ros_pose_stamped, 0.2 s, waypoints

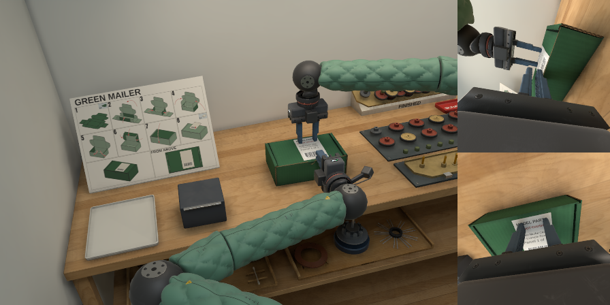R 893 12 86, 0 0 -100, -22 -97 0, 37. L 777 38 93, 97 -23 0, 0 -1 -100, 9. Base. Camera -68 590 777, 80 -26 -55, -37 -92 -10
right_pose: {position: {x: 0.8926, y: 0.0122, z: 0.0858}, orientation: {x: 0.994, y: -0.113, z: 0.002, w: 0.000}}
right_gripper: {position: 0.0369}
left_pose: {position: {x: 0.7766, y: 0.0380, z: 0.0929}, orientation: {x: -0.442, y: 0.553, z: -0.554, w: 0.438}}
left_gripper: {position: 0.0086}
base: {forward: 0.0000, left: 0.0000, turn_left: 0.000}

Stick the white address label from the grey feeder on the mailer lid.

right_pose: {position: {x: 0.8910, y: 0.0124, z: 0.0863}, orientation: {x: 0.994, y: -0.113, z: -0.001, w: 0.000}}
left_pose: {position: {x: 0.7686, y: 0.0535, z: 0.1001}, orientation: {x: -0.450, y: 0.563, z: -0.544, w: 0.430}}
left_gripper: {position: 0.0186}
base: {forward: 0.0001, left: 0.0000, turn_left: 0.000}
